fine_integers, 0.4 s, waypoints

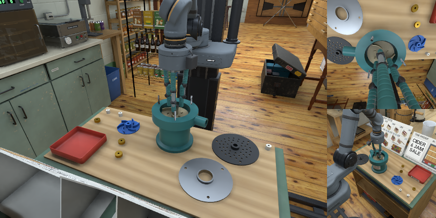R 521 58 989, 0 1 -100, 66 -75 0, 33. Base. Camera 1078 255 1334, -78 -34 -52, -38 92 -2
52073,5760,98921,-29315,-11153,-68,3337,0,0,0

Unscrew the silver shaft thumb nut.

52153,5750,98953,-31160,3740,11,3433,-4,71,1
